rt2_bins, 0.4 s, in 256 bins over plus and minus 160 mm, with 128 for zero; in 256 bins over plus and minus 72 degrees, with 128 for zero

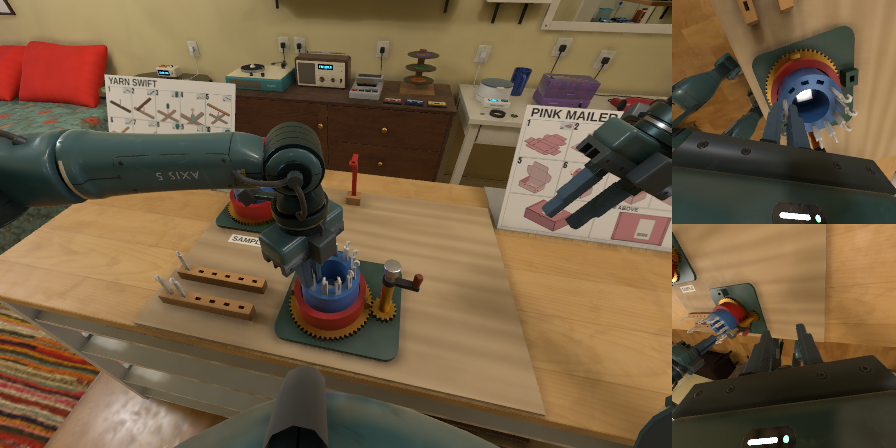R 385 -367 245, 5 38 -92, -24 -89 -38, 34. L 384 6 148, 1 -2 -100, 68 -74 3, 9. Base. Head -6 43. Camera 111 -8 510, 73 -7 -68, -10 -100 0

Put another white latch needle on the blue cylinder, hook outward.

0 128 128 128 128 128 128 176 128 128 122 128 128 128 255 128 128 128 128 128
